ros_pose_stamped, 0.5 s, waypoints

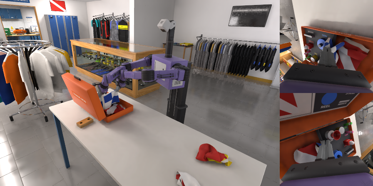R 667 -114 170, 32 -41 -85, 18 -86 48, 2. L 478 -186 171, 24 -44 -86, -23 84 -49, 2. Base. Camera 849 1185 776, -37 -83 -41, -92 40 2
right_pose: {position: {x: 0.6670, y: -0.1139, z: 0.1698}, orientation: {x: 0.954, y: 0.128, z: 0.136, w: 0.233}}
right_gripper: {position: 0.0024}
left_pose: {position: {x: 0.4784, y: -0.1864, z: 0.1705}, orientation: {x: -0.145, y: 0.954, z: -0.246, w: 0.088}}
left_gripper: {position: 0.0023}
base: {forward: 0.0000, left: 0.0000, turn_left: 0.000}

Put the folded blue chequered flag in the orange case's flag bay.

right_pose: {position: {x: 0.6351, y: -0.0317, z: 0.1010}, orientation: {x: 0.958, y: 0.126, z: 0.163, w: 0.198}}
right_gripper: {position: 0.0017}
left_pose: {position: {x: 0.4463, y: -0.1041, z: 0.1019}, orientation: {x: -0.148, y: 0.961, z: -0.221, w: 0.070}}
left_gripper: {position: 0.0044}
